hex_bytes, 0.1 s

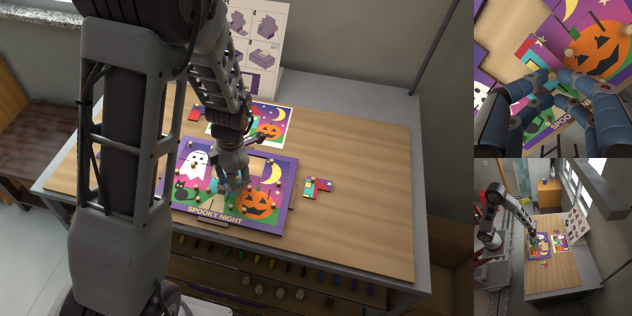R -19 728 512, 0 100 1, 48 0 -88, 7, tips 18 -11 146, 18 12 146, -18 7 144, -18 -5 144. Base. Camera 1677, -1 78 63, 100 1 0

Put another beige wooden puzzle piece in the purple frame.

7FD7F98208227E4802FFF800800800800800800800800800800800800800800800
